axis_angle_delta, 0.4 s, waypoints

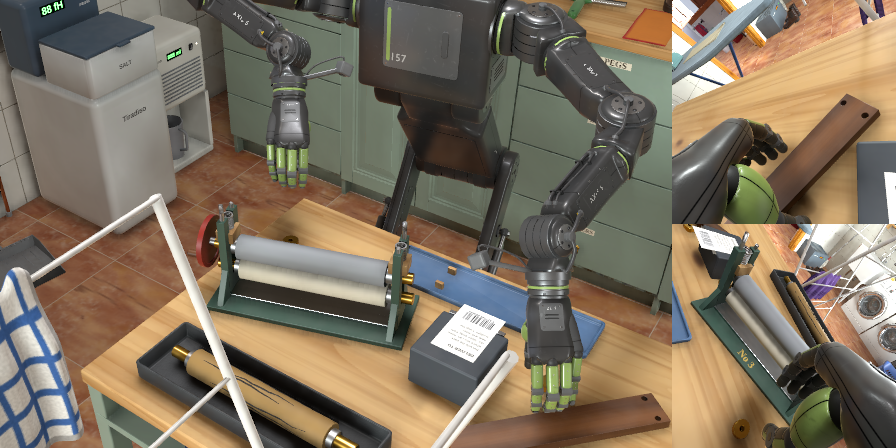R 437 -101 174, 0 -1 -100, 88 47 0, 42, tips 15 18 124, 21 75 125, 4 75 125, -12 76 122, -28 78 109. L 662 420 76, 0 2 -100, -90 -43 -1, 72, tips 15 -3 124, 21 -90 125, 4 -90 125, -13 -91 122, -28 -92 108. Base. Camera 1578 539 1011, -72 -36 -59, -44 90 0

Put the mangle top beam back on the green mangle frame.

right position: 0.0 -0.2 -0.1; gripper: 4.2; thumb: 0.0 0.0 0.0; index: 0.0 0.0 0.0; middle: 0.0 0.0 0.0; ring: 0.0 0.0 0.0; little: 0.0 0.0 0.0
left position: 1.6 4.1 -3.2; rotation: -0.04 -0.02 1.00 12.0; gripper: 7.1; thumb: 0.0 0.0 0.0; index: 0.0 0.0 0.0; middle: 0.0 0.0 0.0; ring: 0.0 0.1 0.0; little: 0.0 0.0 0.0
base: 0.0 0.0 0.0
